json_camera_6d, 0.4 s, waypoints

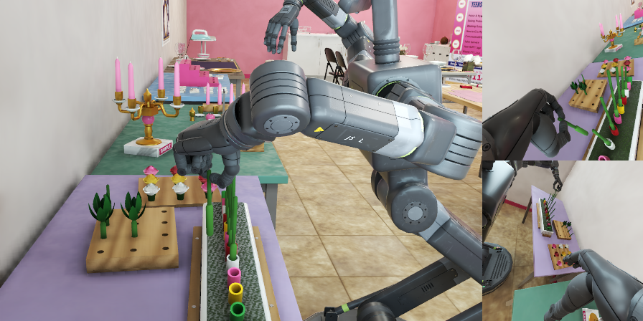R 144 -358 1546, -3 96 29, -53 23 -81, 96, tips 15 -12 123, 21 106 124, 4 106 125, -13 107 122, -28 104 102. L -54 33 742, -11 80 59, 81 42 -40, 0, tips 18 -35 106, 19 -53 108, 7 -44 65, -10 -42 58, -22 -41 52. Base. Camera 501, 3 -96 -29
{"right": {"position": [0.144, -0.358, 1.546], "rotation": [0.847, 0.178, -0.501, -0.531, 0.234, -0.814], "gripper": 0.096, "thumb": [0.015, -0.012, 0.123], "index": [0.021, 0.106, 0.124], "middle": [0.004, 0.106, 0.125], "ring": [-0.013, 0.107, 0.122], "little": [-0.028, 0.104, 0.102]}, "left": {"position": [-0.054, 0.033, 0.742], "rotation": [0.568, -0.437, 0.697, 0.815, 0.415, -0.404], "gripper": 0.000, "thumb": [0.018, -0.035, 0.106], "index": [0.019, -0.053, 0.108], "middle": [0.007, -0.044, 0.065], "ring": [-0.010, -0.042, 0.058], "little": [-0.022, -0.041, 0.052]}, "base": [0.000, 0.000, 0.000]}

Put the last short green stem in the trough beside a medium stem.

{"right": {"position": [0.144, -0.358, 1.546], "rotation": [0.847, 0.178, -0.501, -0.531, 0.234, -0.814], "gripper": 0.096, "thumb": [0.015, -0.012, 0.123], "index": [0.021, 0.106, 0.124], "middle": [0.004, 0.106, 0.125], "ring": [-0.013, 0.107, 0.122], "little": [-0.028, 0.104, 0.102]}, "left": {"position": [-0.009, 0.062, 0.714], "rotation": [0.461, -0.502, 0.731, 0.877, 0.386, -0.288], "gripper": 0.000, "thumb": [0.018, -0.039, 0.105], "index": [0.020, -0.049, 0.106], "middle": [0.007, -0.044, 0.065], "ring": [-0.011, -0.042, 0.057], "little": [-0.021, -0.041, 0.053]}, "base": [0.000, 0.000, 0.000]}
